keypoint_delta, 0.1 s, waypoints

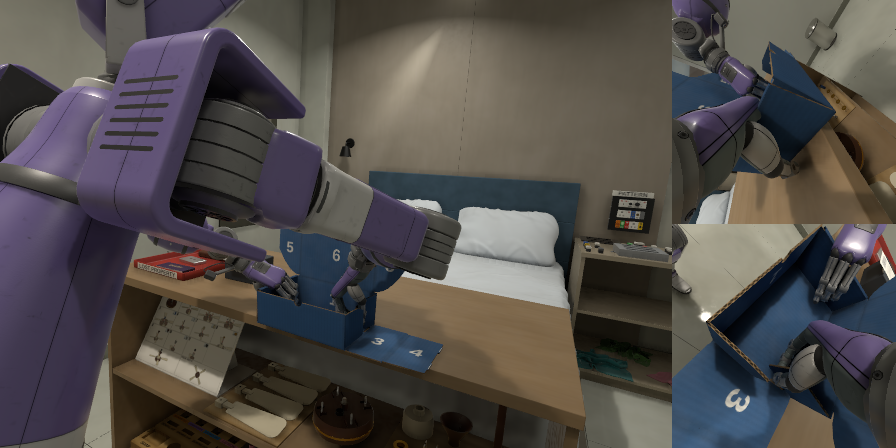R 74 362 865, 42 91 0, -81 37 46, 0, tips 18 39 124, 21 53 121, 5 48 115, -8 108 120. L -125 370 961, 36 86 36, -87 16 46, 51, tips 16 -19 125, 20 -94 127, 5 -75 129, -12 -68 122. Base. Camera 1192, 1 15 99, 100 -6 0

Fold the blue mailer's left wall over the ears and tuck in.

R500516504507494488508496487t492526488i500489495m500496499r503501500 L509472503459518482505514466t499508499i501488496m499473500r500500500 B499500500
